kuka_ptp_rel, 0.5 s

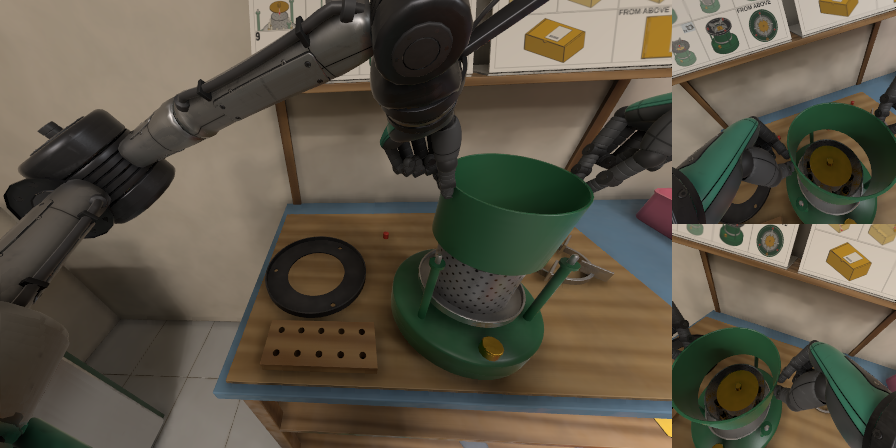R joints 68 46 -18 108 76 -98 38, 512 -192 306, -8 40 -91, 98 20 0, 0, tips 15 37 124, 16 57 126, 6 44 74, -10 40 66, -20 35 60. L joints 107 30 -69 116 66 -97 105, 468 -20 305, 11 -38 -92, -96 -29 0, 0, tips 15 -37 125, 16 -57 126, 6 -43 74, -10 -40 66, -19 -34 61. Torso joints 218. Base. Head 17 29. Camera 156 27 462, 75 26 -60, 29 -96 -5

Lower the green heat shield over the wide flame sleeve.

R: PTP_REL {A1 -10.91, A2 2.86, A3 2.22, A4 5.04, A5 -1.57, A6 6.12, A7 -1.40}
L: PTP_REL {A1 -5.19, A2 2.03, A3 -3.85, A4 5.07, A5 -5.92, A6 2.79, A7 3.33}
